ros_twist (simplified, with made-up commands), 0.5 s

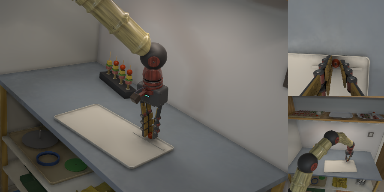R 734 -197 36, 15 7 -99, 44 -90 0, 20. Base. Camera 121 -1260 691, 43 81 -40, 90 -42 12

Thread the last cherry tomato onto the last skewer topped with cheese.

twist: {linear: {x: 0.004, y: 0.035, z: 0.100}, angular: {x: 0.00, y: 0.00, z: 0.00}}
gripper: {position: 0.016}
cmd_vel: {linear: {x: 0.000, y: 0.000}, angular: {z: 0.000}}
